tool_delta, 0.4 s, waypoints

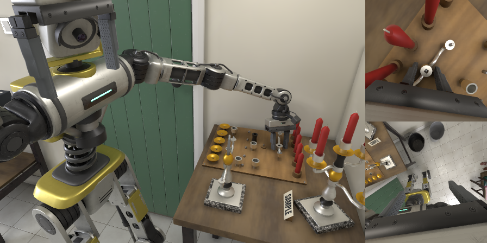R -143 116 349, 0 100 0, -46 0 -89, 110. L 379 632 878, 3 97 -24, -99 0 -13, 42. Base. Camera 648, -2 50 87, 100 3 0

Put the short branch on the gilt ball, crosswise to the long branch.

L501500495500500500479 B500500500
